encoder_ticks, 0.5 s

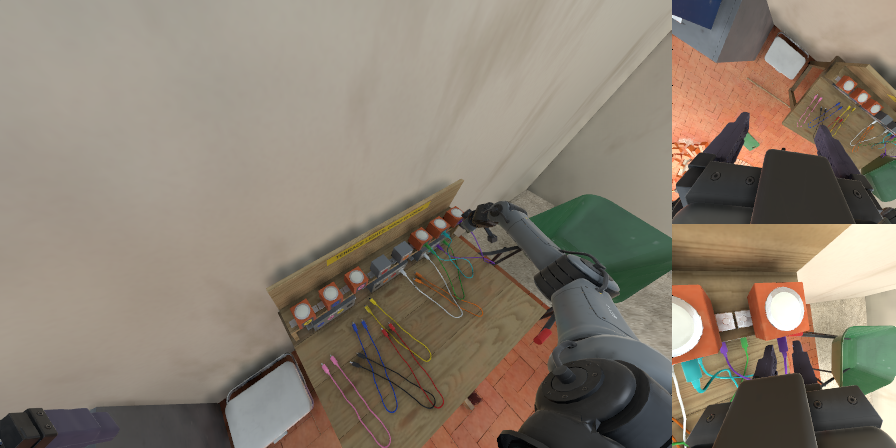R joints 7 63 -5 44 -36 -24 28, 380 -854 189, 27 -47 -84, -3 -88 48, 25. L joints 162 43 -120 129 -77 53 -169, 321 210 653, 0 0 -100, 38 -92 0, 94. Torso joints 629. Base. Camera 221 -44 955, 50 -36 -79, -58 -81 0
2123,2762,1992,2553,1637,1773,2367,25,3893,2533,679,3521,1174,2646,129,94,629,0,0,2048

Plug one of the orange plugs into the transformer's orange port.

1742,2832,2227,2891,1536,1801,2597,25,3893,2533,679,3520,1174,2646,129,94,629,0,0,2048
